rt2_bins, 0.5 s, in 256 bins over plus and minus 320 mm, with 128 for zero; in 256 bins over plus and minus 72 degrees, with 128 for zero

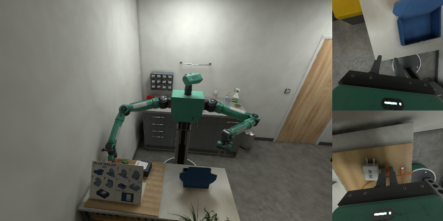R 489 -690 913, -1 0 -100, -100 -5 0, 10. L 487 318 1132, 17 -6 -98, -35 -94 -1, 36. Base. Camera 1514 -88 2122, -87 -8 -49, -10 99 2

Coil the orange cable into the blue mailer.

0 128 128 176 126 126 136 255 128 128 128 128 128 128 172 128 128 128
